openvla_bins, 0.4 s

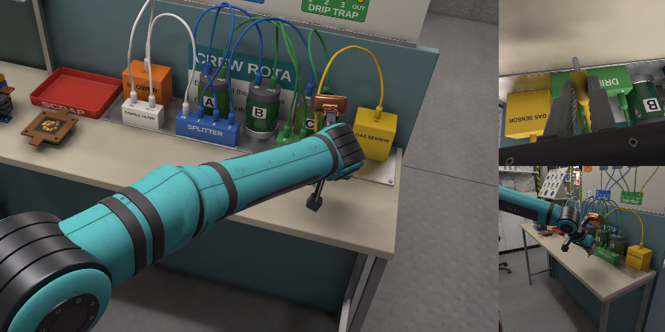R 143 13 1131, -3 17 99, -100 -9 -1, 14. Camera 860, 7 -74 -67

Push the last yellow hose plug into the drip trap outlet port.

169 103 143 202 96 108 0
